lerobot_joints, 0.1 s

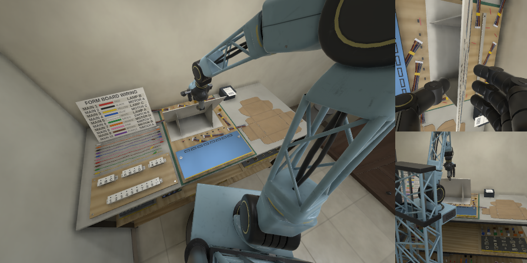R joints 1 14 32 117 -16 30 14, 624 290 290, 33 17 -93, 82 43 37, 37, tips 0 -31 175, 30 29 178, 0 29 178, -30 29 178. Torso joints 487. Base. Head 7 54. Camera 13 212 827, 59 7 -81, 12 -99 0
{"j1.pos": 0.7, "j2.pos": 13.8, "j3.pos": 31.7, "j4.pos": 117.2, "j5.pos": -15.8, "j6.pos": 29.8, "j7.pos": 13.6, "grip.pos": 24, "thumb_x.pos": 0.0, "thumb_y.pos": -31.3, "thumb_z.pos": 175.5, "index_x.pos": 30.3, "index_y.pos": 29.2, "index_z.pos": 177.7, "middle_x.pos": 0.0, "middle_y.pos": 29.2, "middle_z.pos": 177.7, "ring_x.pos": -30.3, "ring_y.pos": 29.2, "ring_z.pos": 177.7, "t1.pos": 487.4, "forward.pos": 0.0, "left.pos": 0.0, "turn_left.pos": 0.0, "pan.pos": 6.8, "tilt.pos": 53.7}

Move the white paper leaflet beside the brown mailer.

{"j1.pos": 0.0, "j2.pos": 16.4, "j3.pos": 31.5, "j4.pos": 117.4, "j5.pos": -20.0, "j6.pos": 27.5, "j7.pos": 17.2, "grip.pos": 20, "thumb_x.pos": 0.0, "thumb_y.pos": -27.2, "thumb_z.pos": 175.5, "index_x.pos": 30.3, "index_y.pos": 25.2, "index_z.pos": 177.7, "middle_x.pos": 0.0, "middle_y.pos": 25.2, "middle_z.pos": 177.7, "ring_x.pos": -30.3, "ring_y.pos": 25.2, "ring_z.pos": 177.7, "t1.pos": 487.4, "forward.pos": 0.0, "left.pos": 0.0, "turn_left.pos": 0.0, "pan.pos": 6.7, "tilt.pos": 53.7}
